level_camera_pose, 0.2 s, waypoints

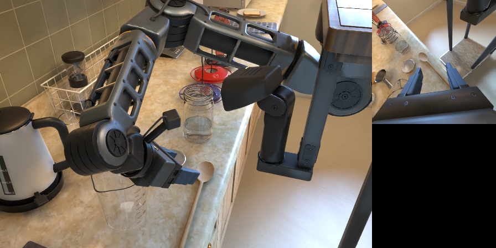R -15 431 497, 51 65 56, 66 12 -74, 59. Camera 621, 0 55 83, 100 1 0
R496608374551565556566512426059

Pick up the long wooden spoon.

R497613372549557566576511435054
